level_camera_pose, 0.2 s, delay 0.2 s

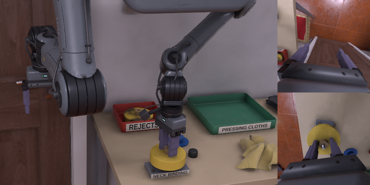R 128 738 1199, 0 100 0, -53 0 85, 40. L -243 600 1180, 0 100 0, -96 0 -28, 94. Base. Camera 819, 2 42 91, 100 -5 0
R532684550500600500447500585040 L439650545500600500404500472094 B500500500

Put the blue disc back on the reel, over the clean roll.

R532684550500600500447500585054
